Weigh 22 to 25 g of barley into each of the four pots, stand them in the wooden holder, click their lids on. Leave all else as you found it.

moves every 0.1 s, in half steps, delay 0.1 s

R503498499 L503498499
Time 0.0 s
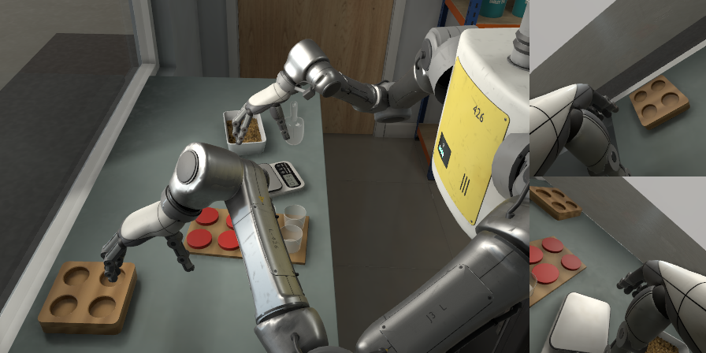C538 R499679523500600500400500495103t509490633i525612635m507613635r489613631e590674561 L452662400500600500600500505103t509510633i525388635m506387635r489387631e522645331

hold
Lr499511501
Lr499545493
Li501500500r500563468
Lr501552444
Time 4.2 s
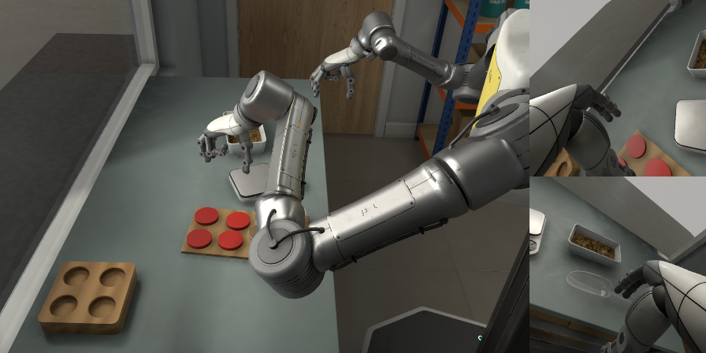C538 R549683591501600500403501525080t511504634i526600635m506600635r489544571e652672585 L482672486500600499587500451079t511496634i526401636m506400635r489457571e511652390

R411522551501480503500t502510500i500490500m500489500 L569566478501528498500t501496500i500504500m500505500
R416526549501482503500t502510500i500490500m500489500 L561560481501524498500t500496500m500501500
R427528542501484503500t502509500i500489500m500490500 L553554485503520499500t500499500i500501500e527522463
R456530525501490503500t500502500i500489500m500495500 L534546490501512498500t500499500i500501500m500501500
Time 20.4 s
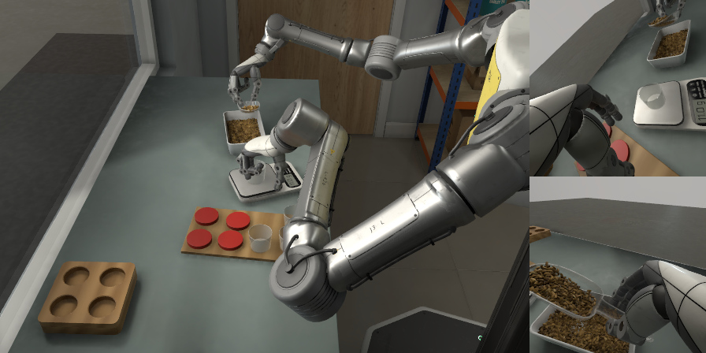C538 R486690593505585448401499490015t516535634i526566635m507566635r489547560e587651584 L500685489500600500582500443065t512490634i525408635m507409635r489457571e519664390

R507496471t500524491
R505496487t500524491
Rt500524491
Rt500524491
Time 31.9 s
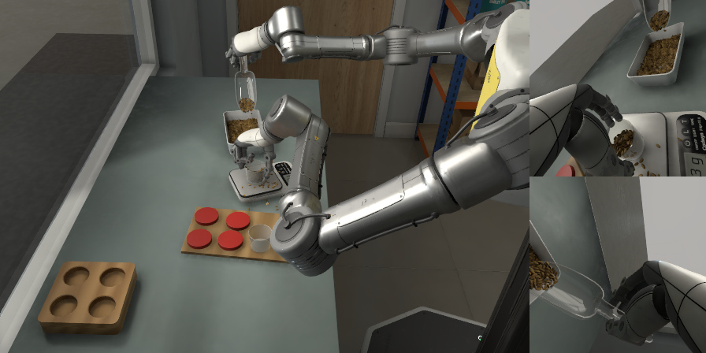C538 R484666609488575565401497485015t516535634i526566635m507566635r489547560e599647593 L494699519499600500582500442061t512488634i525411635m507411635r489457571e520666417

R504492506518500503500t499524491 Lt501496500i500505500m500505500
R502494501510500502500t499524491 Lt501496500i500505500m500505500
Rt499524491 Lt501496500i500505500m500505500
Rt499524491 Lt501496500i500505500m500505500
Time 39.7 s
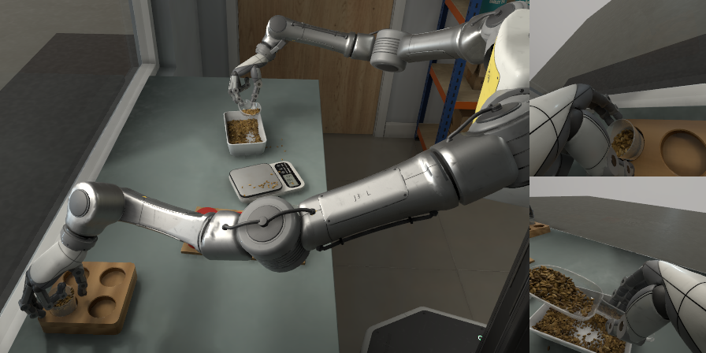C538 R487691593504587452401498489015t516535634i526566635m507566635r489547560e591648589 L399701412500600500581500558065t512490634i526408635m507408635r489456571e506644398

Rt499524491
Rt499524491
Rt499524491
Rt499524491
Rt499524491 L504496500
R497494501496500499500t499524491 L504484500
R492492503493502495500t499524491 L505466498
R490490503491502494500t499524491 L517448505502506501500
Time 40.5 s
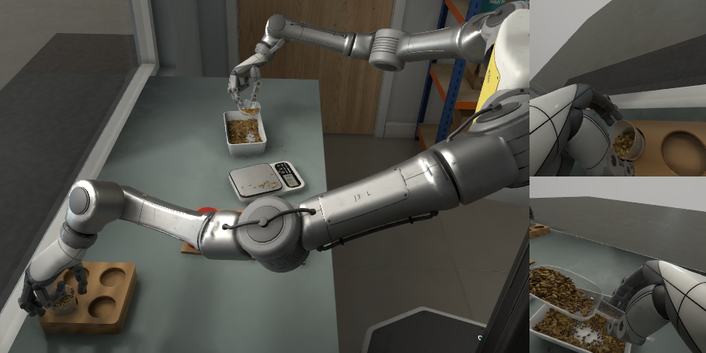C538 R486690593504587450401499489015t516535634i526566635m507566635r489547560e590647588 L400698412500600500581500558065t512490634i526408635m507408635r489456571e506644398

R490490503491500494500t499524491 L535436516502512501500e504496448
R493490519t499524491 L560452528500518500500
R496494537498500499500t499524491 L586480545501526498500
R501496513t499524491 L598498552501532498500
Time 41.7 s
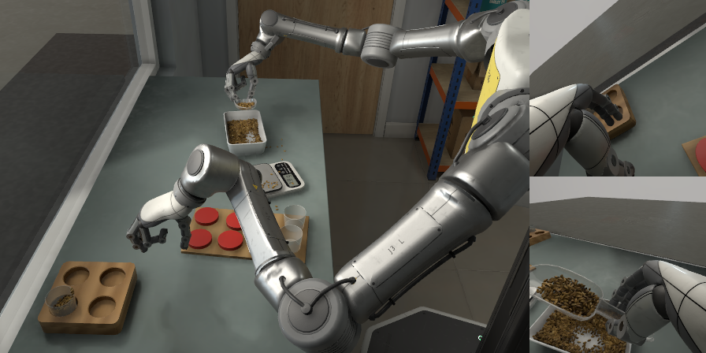C538 R484689593507584446401502489015t516535634i526566635m507566635r489547560e584643586 L451689440498600500600502502065t512490634i526408635m507408635r489456571e522656366

Rt499524491 L599502554501532498500
Rt499524491 L599502554500534496500
Rt499524491 L599504554500534496500e505510504
Rt499524491 L599502554501534498500e504510506
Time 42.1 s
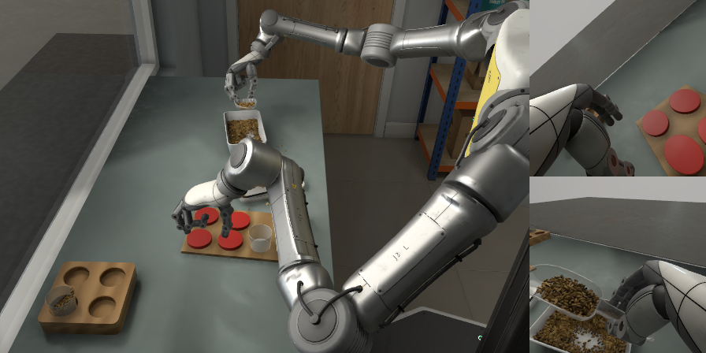C538 R484689593507584446401501489015t516535634i526566635m507566635r489547560e584643586 L472689452499600500598501478065t512490634i526408635m507408635r489456571e526660364

Rt499524491 L599502554501534498500e506514513
Rt499524491 L599502554501532498500e503518519
Rt499524491 L599502554501532498500
Rt499524491 L600502552501534498500
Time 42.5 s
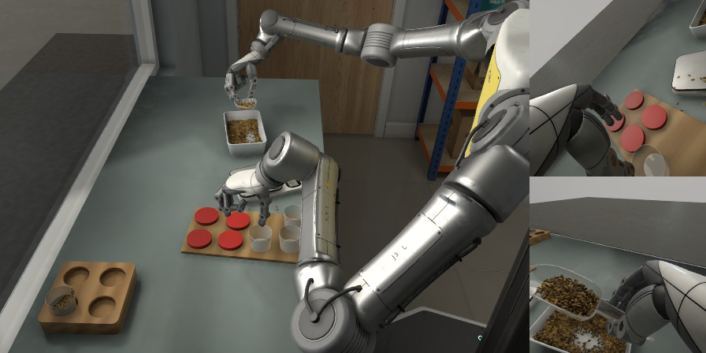C538 R484689593507584446401501489015t516535634i526566635m507566635r489547560e584643586 L493690464499600500589501455065t512490634i526408635m507408635r489456571e527663366

Rt499524491 L599502554501534498500
Rt499524491i498488496 L594504550501532498500
Rt499524491 L586504545501528498500
Rt499524491 L560512532501520498500
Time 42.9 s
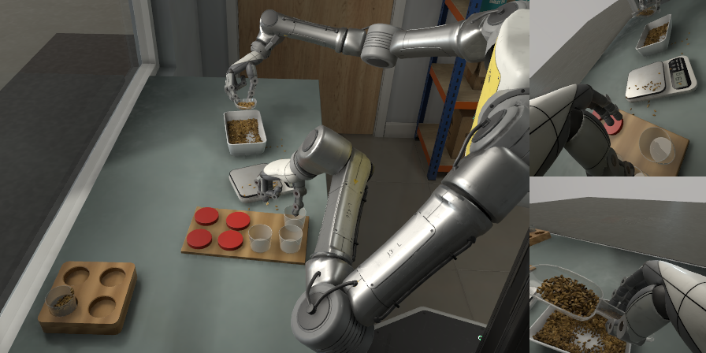C538 R484689593507584446401501489015t516535634i526566635m507566635r489547560e584643586 L513690475499600501576501435065t512490634i526408635m507408635r489456571e528668373

Rt500524491 L532522517499510497500
Rt500524491 L513518505
Rt500524491 L503506499500502500500
Rt500524491
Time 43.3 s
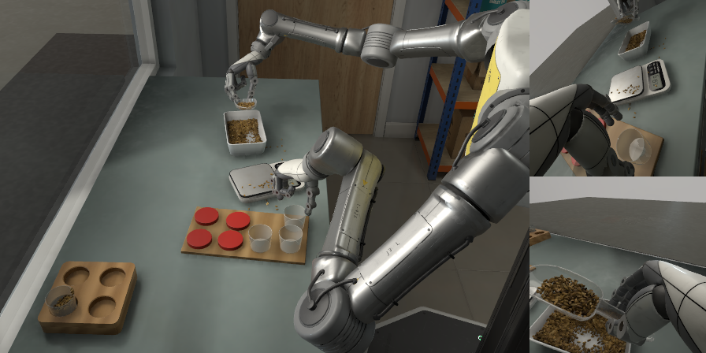C538 R484689594507584446401501489015t516535634i526566635m507566635r489547560e584643586 L519694478500600500572500430065t512490634i526408635m507408635r489456571e529671377

Rt500524491
Rt500524491
Rt500524491
Rt500524491
R504496500t500524491 L500500496
Rt500524491
Rt500524491
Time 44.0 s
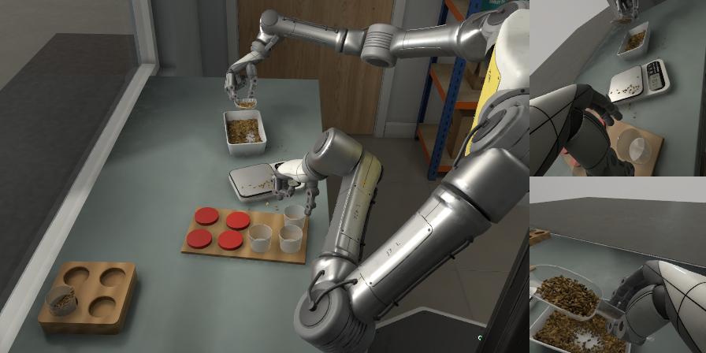C538 R484689594507584446401501489015t516535634i526566635m507566635r489547560e584643586 L519694478500600500571500430065t512490634i526408635m507408635r489456571e529671376

Rt500524491
R501498496t500524491
Rt500524491 L503502499
Rt500524491 L500512500
Rt500524491 L499522502e504502495
Rt500524491 L499534502501498498500e509506495
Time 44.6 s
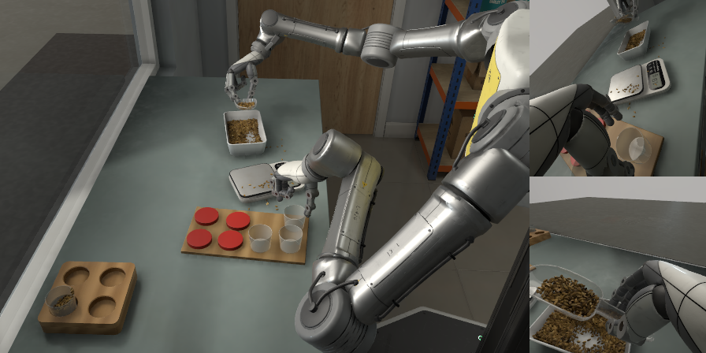C538 R484689594507584446401501489015t516535634i526566635m507566635r489547560e584643586 L518695478500600500571500430065t512490634i526408635m507408635r489456571e530671376

Rt500524491 L500538500
Rt500524491 L503530499
Rt500524491 L503520499
Rt500524491 L503510499
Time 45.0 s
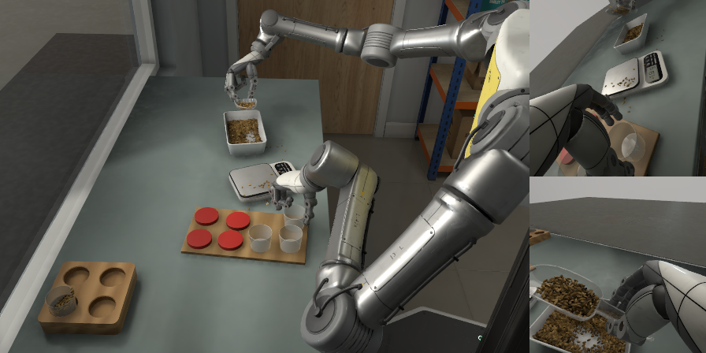C538 R484689594507584446401501489015t516535634i526566635m507566635r489547560e584643586 L518703479501600500572500430065t512490634i526408635m507408635r489456571e533673375

Rt500524491 L501502498
Rt500524491
Rt500524491 Lt500497500i500503500m500503500
Rt500524491 Lt501495500i500505500m500505500
Rt500524491 Li500505500m500505500
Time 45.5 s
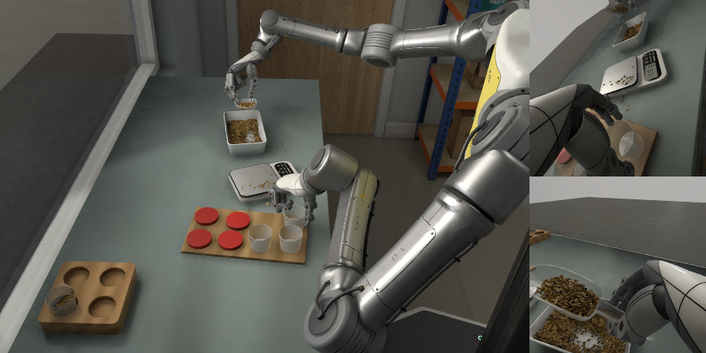C538 R484689594507584446401501489015t516535634i526566635m507566635r489547560e584643586 L518704479500600500572500430064t512489634i526409635m507408635r489456571e533674374

Rt500524491 Lt501496500i500505500m500505500
Rt500524491 Lt501496500i500505500m500505500
Rt500524491 Lt501496500i500505500m500505500
Rt500524491 Lt501496500i500505500m500505500
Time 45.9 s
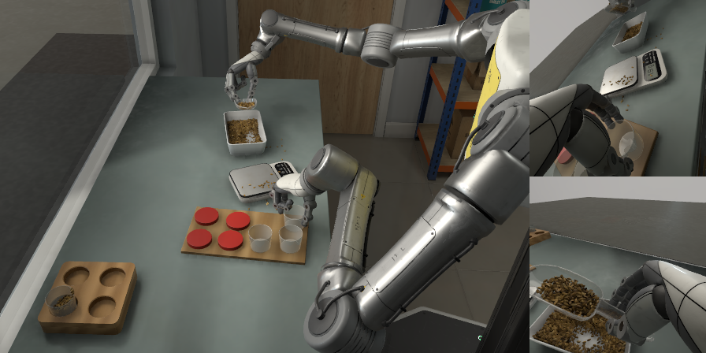C538 R484689594507584446401501489015t516535634i526566635m507566635r489547560e584643586 L518704479500600500572500430053t513484634i526415635m507414635r489456571e533674374

Rt500524491 Lt500501500i500505500m500505500
Rt500524491 Lt500498500i500501500m500501500
Rt500524491 Lt501492499i499502499m500501499r500500499
Rt500524491 Lt501486498i499503499m500503499r500500497
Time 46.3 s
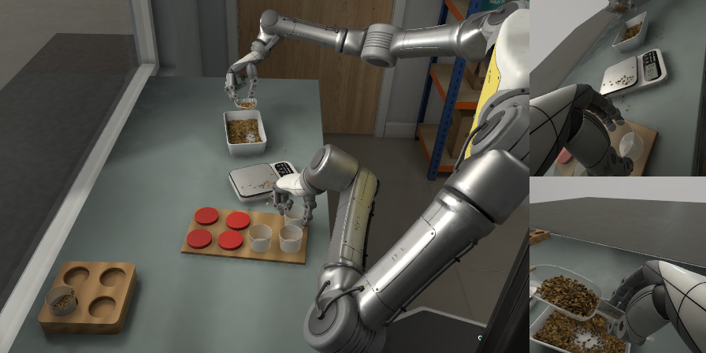C538 R484689594507584446401501489015t516535634i526566635m507566635r489547560e584643586 L518704479500600500572500430048t513484634i526419636m507419635r489456571e533674374

Rt500524491 Lt501486498i499506499m500505498
Rt500524491 Lt501487498i500508499m500507498r500500497
Rt500524491 Lt501488498r500500497
Rt500524491 Lt501487498m500506499r500500497
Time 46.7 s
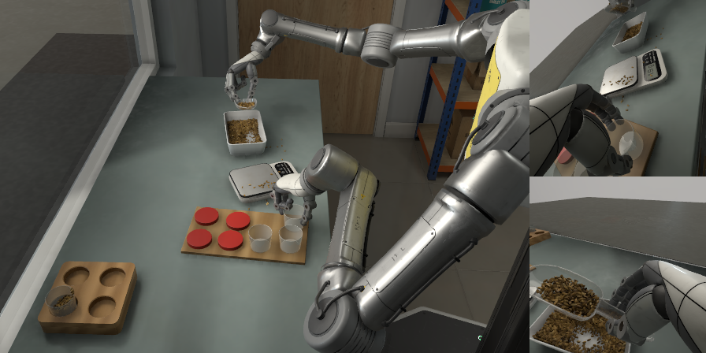C538 R484689594507584446401501489015t516535634i526566635m507566635r489547560e584643586 L518704479500600500572500430046t513481634i526419635m507419635r489456567e533674374

Rt500524491 Lt501487498i499507499r500500497
Rt501524491 Lt501487498r500499497
Rt501524491 L503492499t501487498r500499497
Rt501524491 L503478499t501487498r500499497
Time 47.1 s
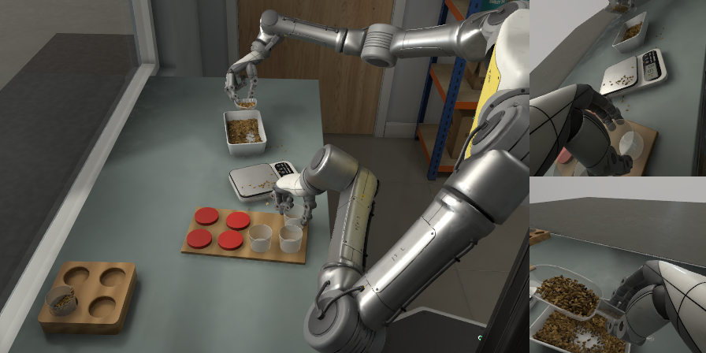C538 R484689594507584446401501489015t516535634i526566635m507566635r489547560e584643586 L518704479500600500572500430046t513481634i526419635m507419635r489456563e533674374

Rt501524491 L500460500t501487498r500499498
Rt501524491 L496438505t501487498
Rt501524491 L487430523500498500500t500487498r500498499
Rt501524491 L470450553500494500500t500487498
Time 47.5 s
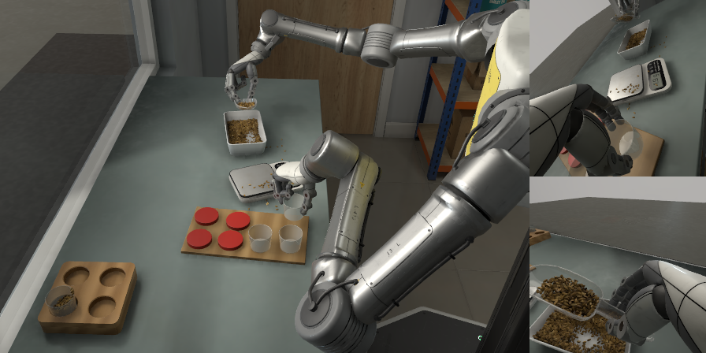C538 R484689594507584446401501489015t516535634i526566635m507566635r489547560e584643586 L518696479500600500572500431046t513481634i526419635m507419635r489455561e530672377

Rt501524491 L457476576500492500500t500487498e462484586
Rt501524491 L451492586500490500500t500487498e468486591
Rt501524491 L450498588501490503500t500487498e477488590
Rt501524491 L450500588501490503500t500487498e482488590
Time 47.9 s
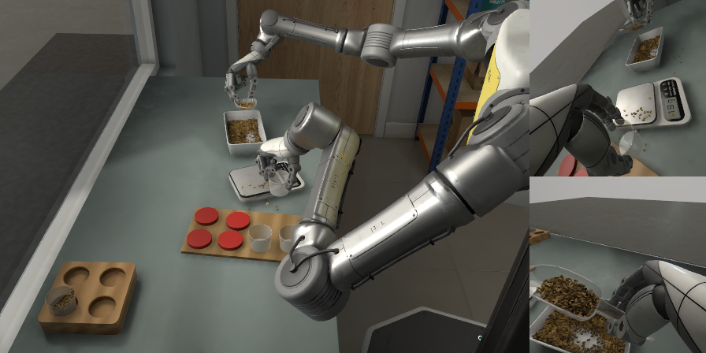C538 R484689594507584446401501489015t516535634i526566635m507566635r489547560e584643586 L508689497501600500576499436046t513481634i526419635m507419635r489453560e522668394

Rt501524491 L451502586501490503500t500487498e487486587
Rt501524491 L450504583502490501500t500487498e490484584
Rt501524491 L456514573502492501500t500487498e498488570
Rt501524491 L473532545503494503500t500487498e507502542
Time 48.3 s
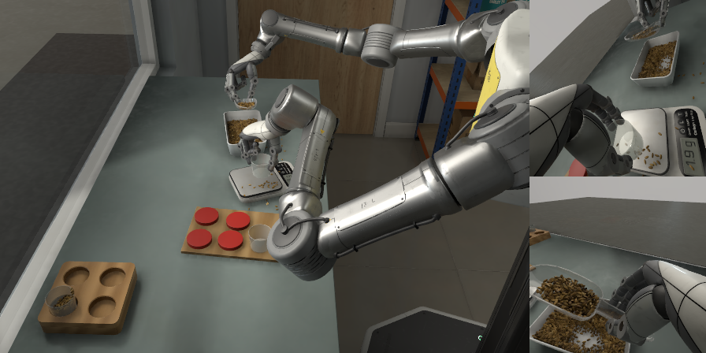C538 R484689594507584446401501489015t516535634i526566635m507566635r489547560e584643586 L497691515501600499581499441046t513481634i526419635m507419635r489453560e519665413

Rt501524491 L489542517t500487498e512512513
Rt501524491 L497538501t500487498
Rt501524491 L499524497t500487498
Rt501524491 Lt500487498
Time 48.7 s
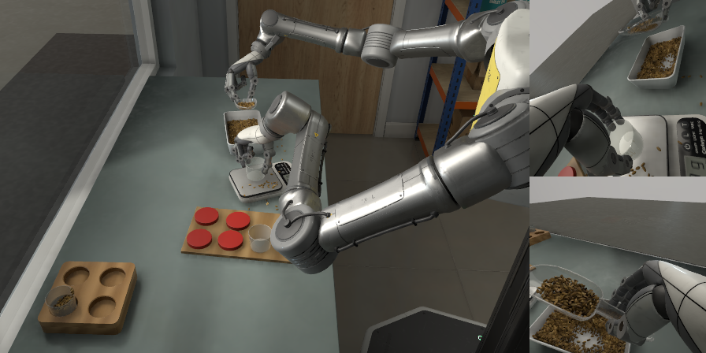C538 R484689594507584446401501489015t516535634i526566635m507566635r489547560e584643586 L494698520500600500582500443046t513481634i526419635m507419635r489453560e520666418

Rt501524491 Lt500487498
Rt501524491 Lt500487498
Rt501524491 Lt500487498
Rt501524491 Lt500487498
Rt501524491 Lt500487498
Rt501524491 Lt500487498
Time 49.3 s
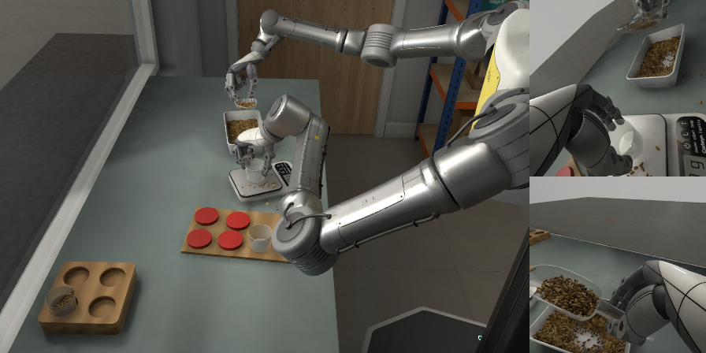C538 R484689594507584446401501489015t516535634i526566635m507566635r489547560e584643586 L494699520500600500582501443046t513481634i526419635m507419635r489453560e521667418

Rt501524491 Lt500493499i499504499m500503499
Rt501524491 Lt500499500i500501500m500501500
Rt501524491 Lt500501500i500499500m500499500
Rt501524491
Rt501524491 Lt500501500i500499500m500499500
Rt501524491 Li500499500m500499500
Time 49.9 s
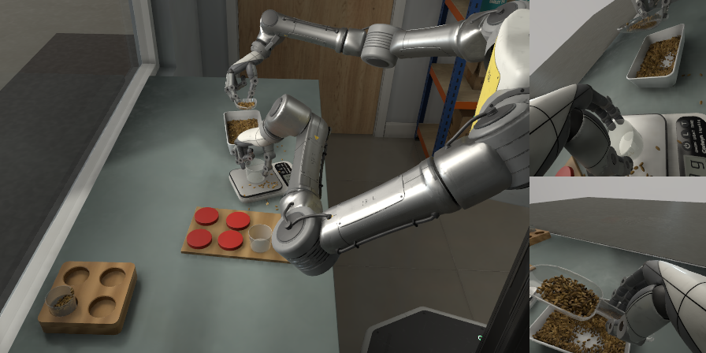C538 R484689594507584446401501489015t516535634i526566635m507566635r489547560e584643586 L494699520500600500582501443049t513483634i526418635m507418635r489453560e521667418

Rt501524491 Lt499504500i500495500m500496500
Rt501524491 Lt499507500i500492500m500491500r500502505
Rt501524491 Lt499506500i500493500r500503507
Rt501524491 Lr500503507
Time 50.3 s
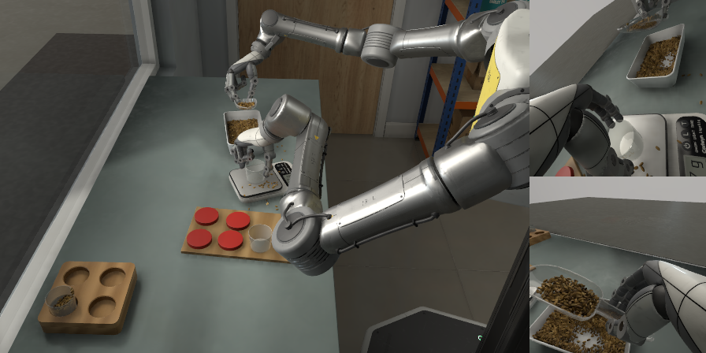C538 R484689594507584446401501489015t516535634i526566635m507566635r489547560e584643586 L494699520500600500582501443061t512488634i526411635m507411635r489455563e521667418

Rt501524491 Lt500501500r500501506
Rt501524491
Rt501524491 L501492498
Rt501524491 L501476498r500500501
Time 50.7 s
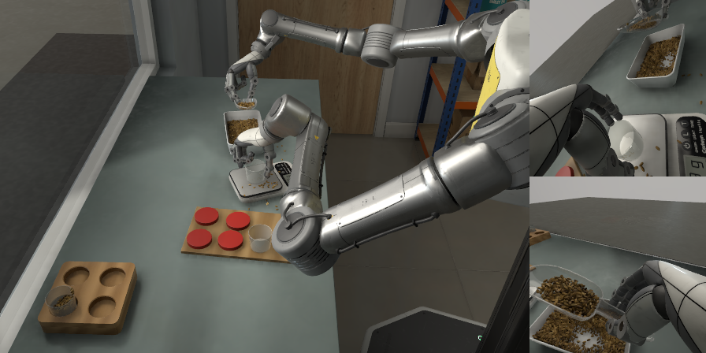C538 R484689594507584446401501489015t516535634i526566635m507566635r489547560e584643586 L494699520500600500582501443065t512490634i526409635m507408635r489456570e521667418

R503492493504500501500t502524491 L504456489
R504486484512500503500t502524491e517504511 L507438472
R507478471521500502500t502524491 L511440446
R511468457529502503500t502524491 L518462417
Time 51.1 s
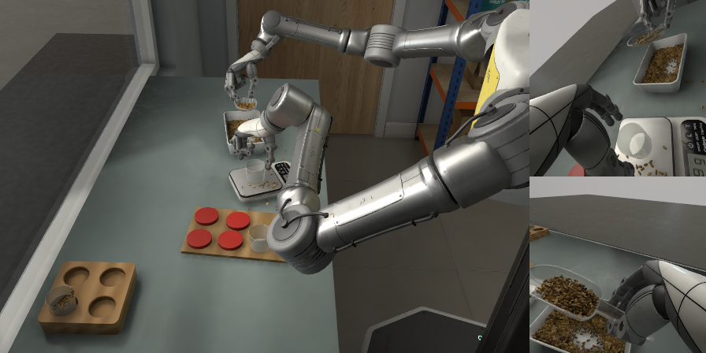C538 R484688592506587451401501489015t516535634i526566635m507566635r489547560e587644588 L495689516499600501582501443065t512490634i526409635m507408635r489456571e519665416

R512462442534500507500t502524491 L521484399e502504415
R511464433536500508500t502524491 L520492396499498497500e506504410
R512472425535500505500t502524491 L516494410
R513488413535500505500t502524491 L513498434
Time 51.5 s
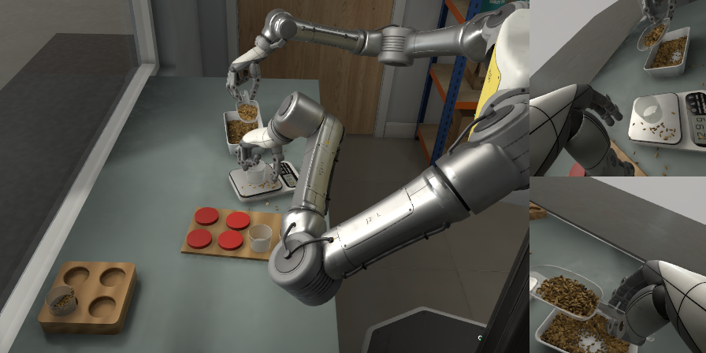C538 R486682583503596472400500490015t516535634i526566635m507566635r489547560e596647592 L498686498499600501582501443065t512490634i526409635m507408635r489456571e519665399

R515504407531500504500t502524491 L509498461
R515518407525500503500t502524491
R513524419521498502500t502524491 L502500494498500499500
R508518441514498501500t502524491 L501500498
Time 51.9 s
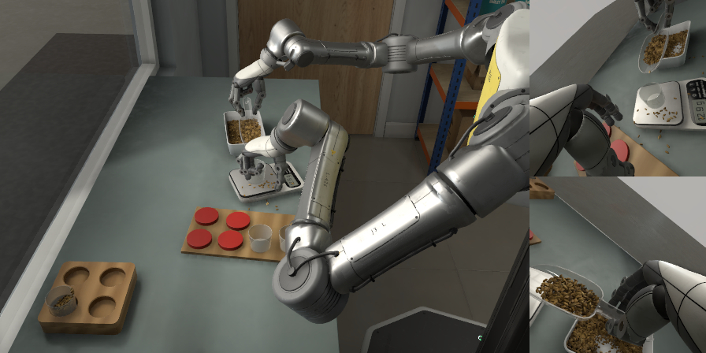C538 R489682565499600495400499491015t516535634i526566635m507566635r489547560e598652590 L500685489500600501582500443065t512490634i526409635m507408635r489456571e521666391

R506510464508500501500t502524491
Rt502524491
R504498495t502524491
R503498499t502524491
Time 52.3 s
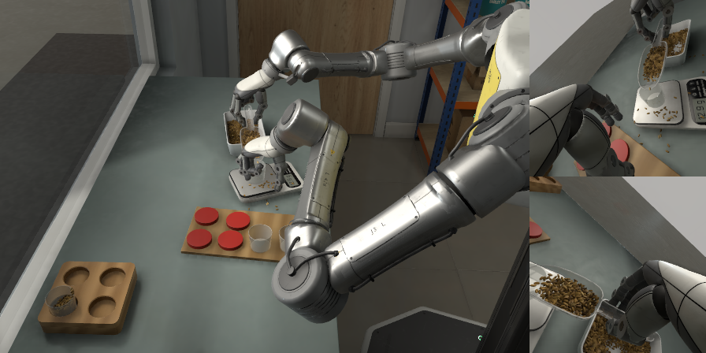C538 R490685556499600503400499490015t516535634i526566635m507566635r489547560e597655587 L500685489500600500582500443065t512490634i526409635m507408635r489456571e521666391

Rt502524491
Rt502524491
Rt502524491
R500498500t502524491
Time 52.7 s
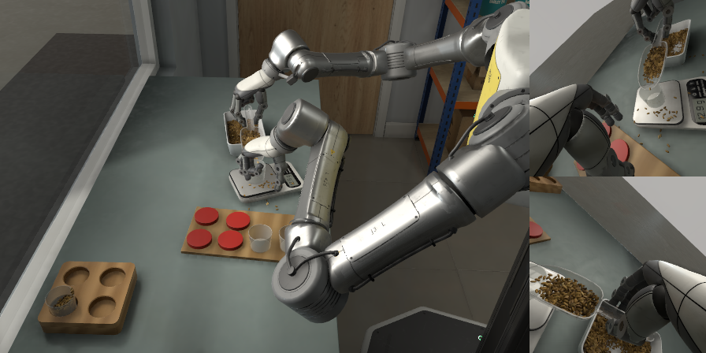C538 R490685556499600503400499490015t516535634i526566635m507566635r489547560e597655587 L500685489500600500582500443065t512490634i526409635m507408635r489456571e521666391

Rt502524491
Rt502524491
Rt502524491
Rt502524491
R503496497t502524491
R503486493510498502500t502524491
R505472487525498503500t502524491
